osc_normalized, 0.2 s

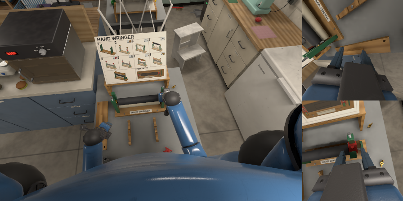R 516 -140 191, 57 0 -82, 0 -100 0, 49. L 356 223 145, 44 2 -90, -72 60 -35, 54. Base. Head -7 62. Camera 95 -8 930, 47 -6 -88, -12 -99 0

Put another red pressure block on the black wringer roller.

[-0.117, -0.016, 0.187, -0.027, 0.001, 0.029, -0.04, -0.096, -0.275, -0.056, -0.125, 0.115, -0.019, -0.16, 0.000, 0.000, 0.000, 0.000, 0.000]
